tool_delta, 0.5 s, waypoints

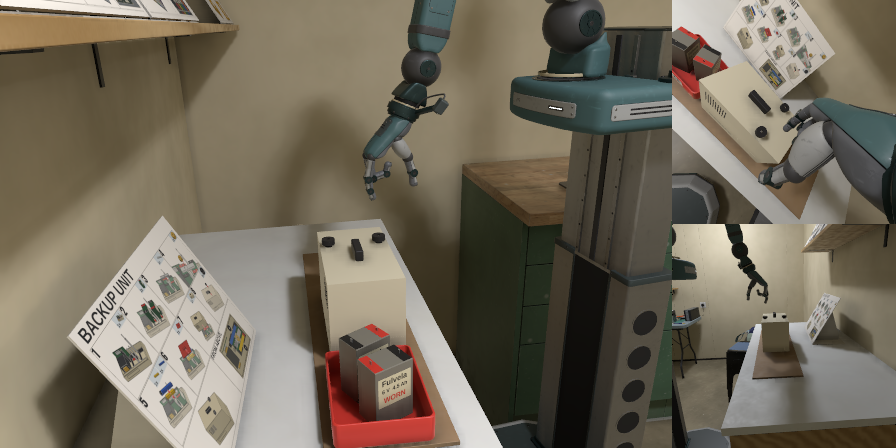R 98 312 1046, 21 98 5, -95 22 -22, 49, tips 15 3 124, 15 90 126, 6 43 74. Camera 587, -2 35 94, 100 5 0

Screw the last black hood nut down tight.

R499489501503500500499t500500500i500500500m500500500
